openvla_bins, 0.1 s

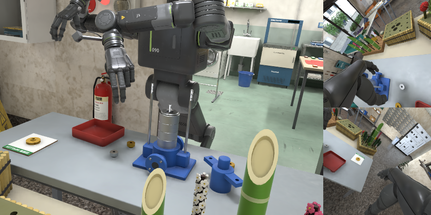R -386 -295 1219, -7 95 31, -50 24 -83, 96, tips 15 -12 123, 21 106 124, 4 106 125, -13 107 122, -28 104 102. L -134 -39 871, 5 93 35, -31 -32 90, 70, tips 15 -4 124, 24 -90 125, 6 -89 125, -10 -40 66, -22 -39 59. Base. Camera 455, 7 -95 -31

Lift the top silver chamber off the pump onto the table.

128 128 128 128 128 128 255 128 128 128 128 128 128 128 128 128 128 128 128 128 128 128 138 116 122 128 119 127 187 128 128 128 128 128 128 128 128 128 128 128 128 128 128 128 128 128 128
